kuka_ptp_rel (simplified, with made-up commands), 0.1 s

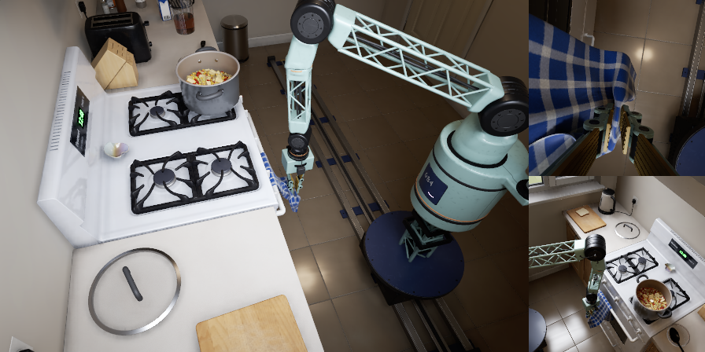R joints 29 67 118 1 -5 60, 572 -296 583, 0 0 -100, -100 -1 0, 12. Torso joints 157. Camera 968 653 1867, -17 -63 -76, -97 25 0

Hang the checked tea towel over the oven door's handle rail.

PTP_REL {A1 0.00, A2 0.00, A3 0.00, A4 0.05, A5 0.00, A6 -0.05}
GRIP(6.2)
